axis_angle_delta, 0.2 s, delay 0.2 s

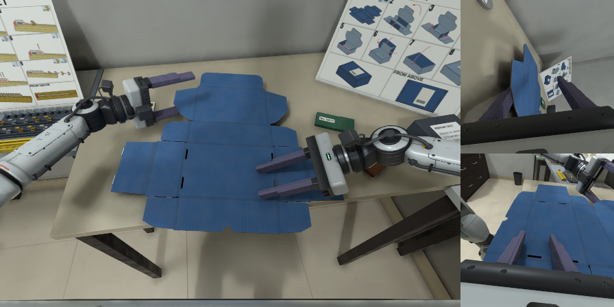R 403 -78 832, -1 87 -50, 100 1 -1, 56. L 668 118 877, 54 -83 -16, 4 -16 99, 95. Base. Head 0 54. Camera 144 0 1298, 59 0 -81, 0 -100 0

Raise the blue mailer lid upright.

right position: 0.9 0.0 -2.4; rotation: -0.35 -0.56 -0.75 0.4
left position: -2.6 -1.0 1.4; rotation: -0.07 -0.71 -0.70 10.5; gripper: 9.5
base: 0.0 0.0 0.0
